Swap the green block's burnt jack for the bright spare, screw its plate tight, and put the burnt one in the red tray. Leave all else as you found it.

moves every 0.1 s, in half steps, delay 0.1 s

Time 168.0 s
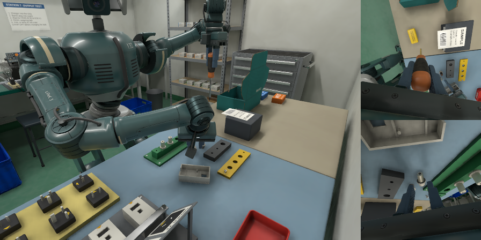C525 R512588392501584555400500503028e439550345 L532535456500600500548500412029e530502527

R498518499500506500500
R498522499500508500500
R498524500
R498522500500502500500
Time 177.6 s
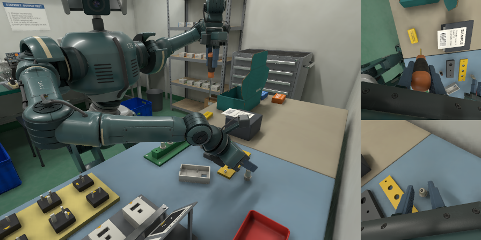C525 R549582360571567521529500404030e436538339 L532534456500600500548500412029e530502527

R498502499489500538500
R496502499488500534500
R496500499489500531500
R498500499494500524500
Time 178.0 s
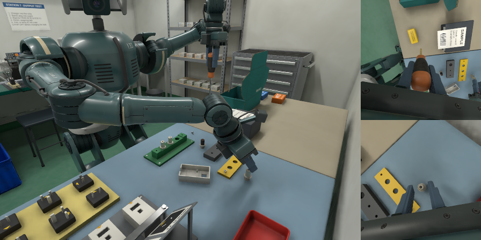C525 R549583360550585515529500404030e446531346 L532535456500600500548500412029e530502527

R498500500496500516500
hold
hold
hold
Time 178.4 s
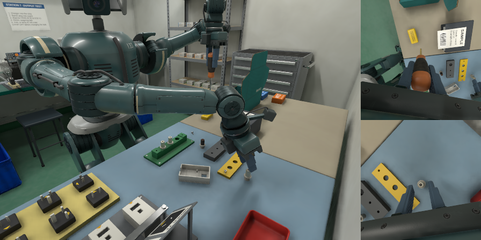C525 R548583360539591512529500404030e452529351 L532535456500600500548500412029e530502527

R502506500
R502512501
R505520503
R507526504
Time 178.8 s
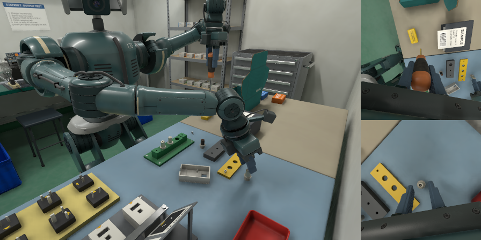C525 R549585360539591512529500404030e452529352 L532534456500600500548500412029e530502527

R507528504
R505526503
R502518501
R502510500
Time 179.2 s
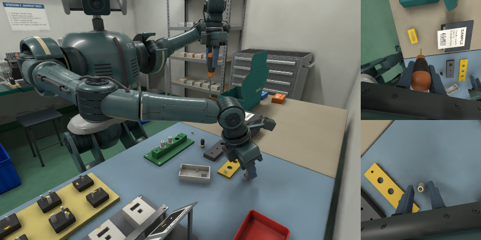C525 R550590361539591512529500404030e453532354 L532535456500600500548500412029e530502527

hold
hold
R500500502500500500470
hold
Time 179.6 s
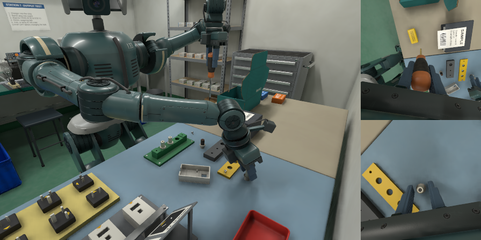C525 R550591361539591512529500404030e454533355 L532535456500600500548500412029e530502527

hold
hold
hold
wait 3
R500492498
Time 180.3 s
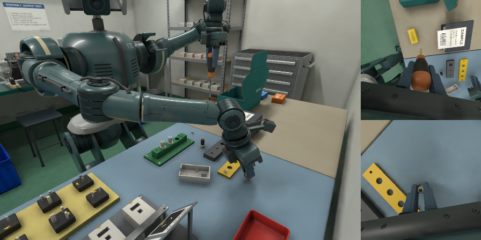C525 R550591361539591512529500404012e454533355 L532535456500600500548500412029e530502527

R500480498
R500460500
R500448502
R495444505
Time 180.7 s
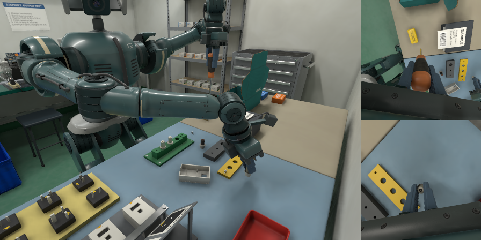C525 R550585361539591512529500404012e453531354 L532535456500600500548500412029e530502527

R484452512
R466466529
R448482548e462474456
R432492560500500502500e461474458
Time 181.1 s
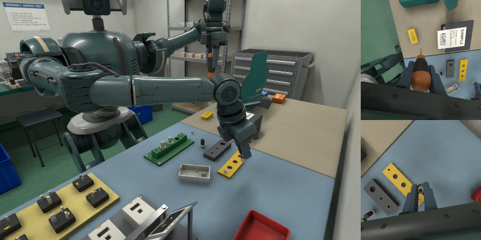C525 R545576366539591511529500404012e450525349 L532535456500600500548500412029e530502527

R425496564
R424500566
R424498566
R424498568
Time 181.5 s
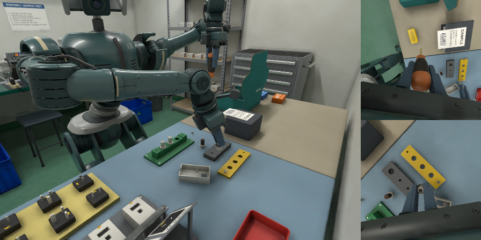C525 R529575379539591511529499404012e441520341 L532534456500600500548500412029e530502527

R424500568
R426500568
R426498566
R427500565
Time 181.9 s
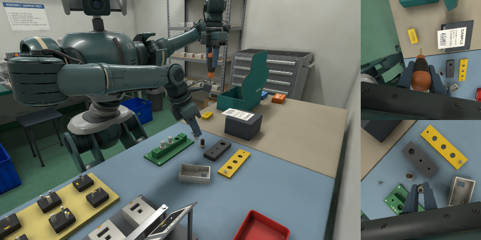C525 R513575394539591511529500404012e436517337 L532535456500600500548500412029e530502527

R430502560e503490503
R446512548e505494503
R464522531e507504504
R483526516
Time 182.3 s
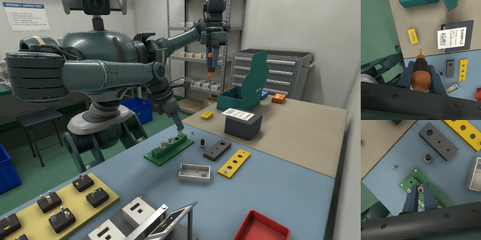C525 R499577406539591511529500404012e436515338 L532534456500600500548500412029e530502527

R495520505 L500500500
hold
R500504500
hold
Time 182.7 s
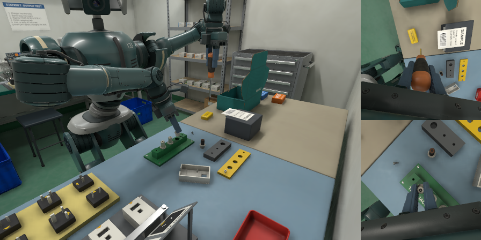C525 R498581407539592512529500404013e437517338 L532535456500600500548500412029e530502527

hold
R500502500
R500504500
R498508500
R499512502
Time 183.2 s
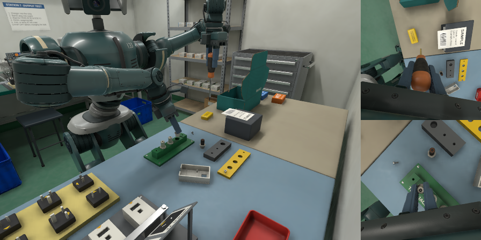C525 R498581407539592512529500404013e437518338 L532535456500600500548500412029e530502527

R499514502
R500516500
R500516500
R500516500
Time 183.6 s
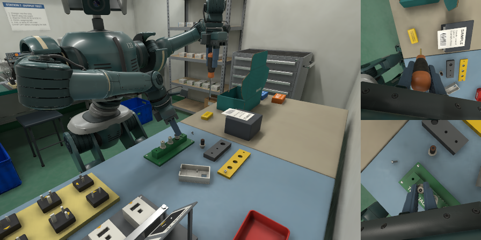C525 R498584407539592511529500404013e438520338 L532535456500600500548500412029e530502527

R500512500
R500506500
hold
R500502500500500500518
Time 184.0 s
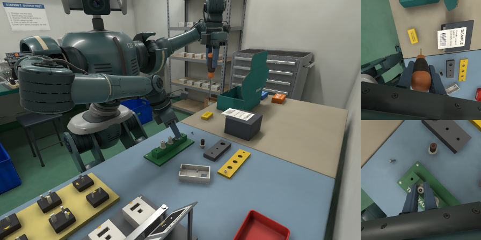C525 R498587407539592511529500404013e438521338 L532535456500600500548500412029e530502527

hold
hold
hold
hold
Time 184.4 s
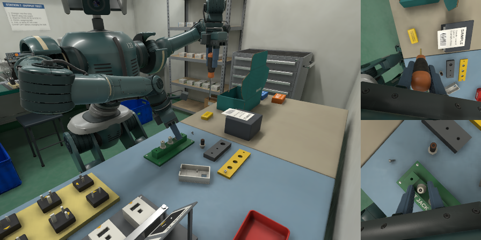C525 R498587407539592511529500404029e438521338 L532535456500600500548500412029e530502527

hold
R500492500
R500480500500500500526
R501466498
R507458494500498500500
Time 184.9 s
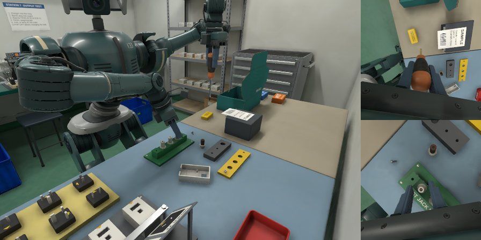C525 R498584407539592512529500404038e438520338 L532535456500600500548500412029e530502527

R525464486499490502500
R547480472497484505500
R568496459496476507500
R582510449496470507500
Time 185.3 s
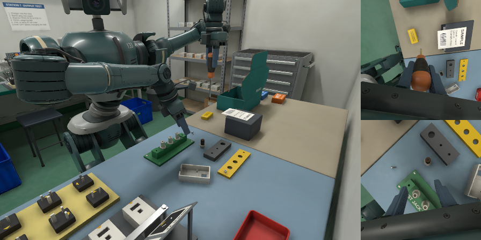C525 R505578403535593513537499407057e437516338 L532535456500600500548500412029e530502527

R588516447496468507500
R586516446494470508500
R586514446494470508500
R586514446494470508500
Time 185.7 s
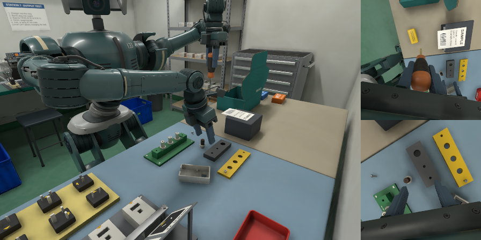C525 R524581391525595517557499418057e444521343 L532535456500600500548500412029e530502527

R577514452493472506500
R568512459493476506500
R557510463495480505500
R543506473497484503500
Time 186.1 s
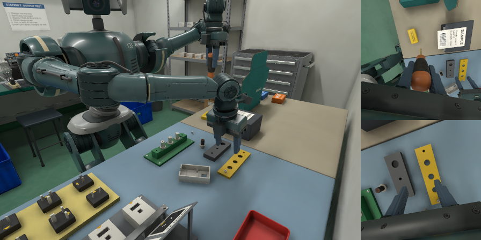C525 R540583381517597518572500431057e455525356 L532535456500600500548500412029e530502527

R527504483496490501500
R512502491
hold
hold
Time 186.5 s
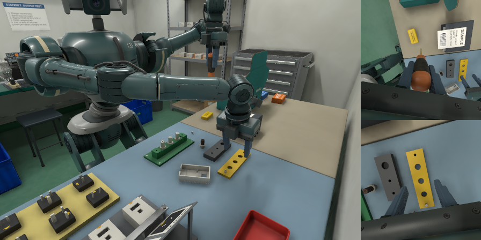C525 R544584378514597517576500435057e461527366 L532535456500600500548500412029e530502527

hold
R500504502500500500500
R500512502
R501524504
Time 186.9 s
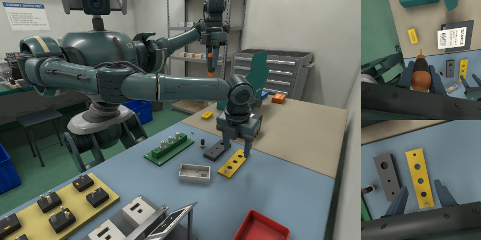C525 R544585378514597517576500435057e461527366 L532535456500600500548500412029e530502527

R501530504
R501532504
R502530501
R502528501
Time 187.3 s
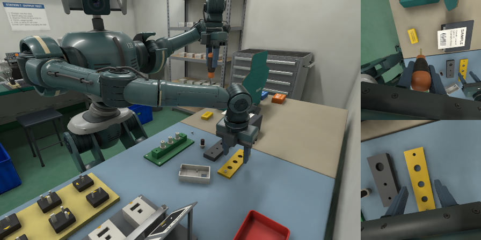C525 R545590379514597517576500435057e462530368 L532535456500600500548500412029e530502527

R501526504
R500518502
R500510500
hold
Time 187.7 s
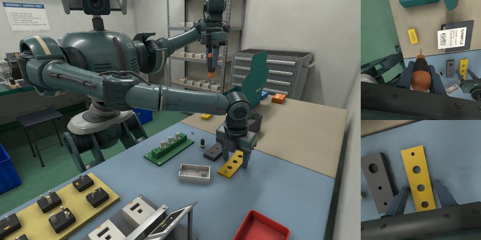C525 R545596379514597517576500435057e462533370 L532535456500600500548500412029e530502527

hold
R500500500500500500460
R500500500500500500460
R500500500500500500460
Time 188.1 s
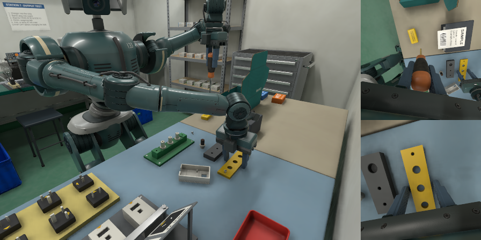C525 R545596379514597517576500435048e462533370 L532535456500600500548500412029e530502527

R500500500500500500460
R500500500500500500490
R500500500500500500490
R500500500500500500490
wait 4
R500490500
R500476500
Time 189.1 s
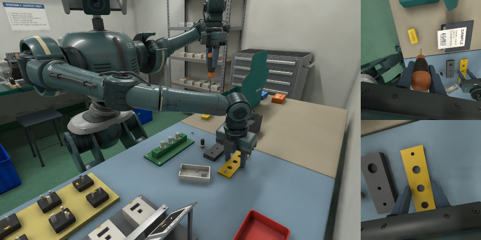C525 R545596379514597517576500435042e462533370 L532535456500600500548500412029e530502527

R500456500
R500440500
R493436504
R479444507
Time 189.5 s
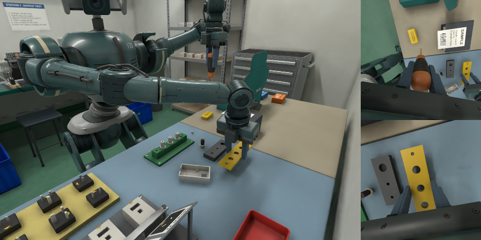C525 R545586380515597517576500435042e462529368 L532535456500600500548500412029e530502527

R456464515
R435484522
R420494528
R415498531e447480437
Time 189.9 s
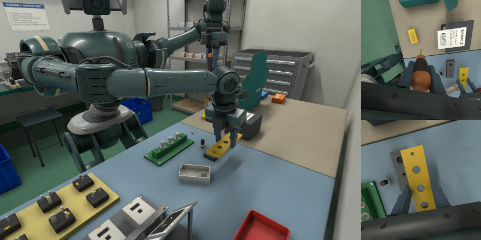C525 R534579383515598516576499435042e455523356 L532535456500600500548500412029e530502527

R414500534
R414500534
R413500532
R413500532
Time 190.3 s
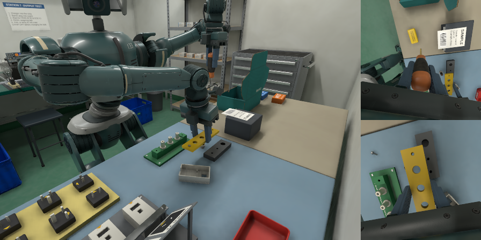C525 R515579390515597516576499435042e444519344 L532535456500600500548500412029e530502527

R413500532
R417500531
R429504528502500501500
R444508522
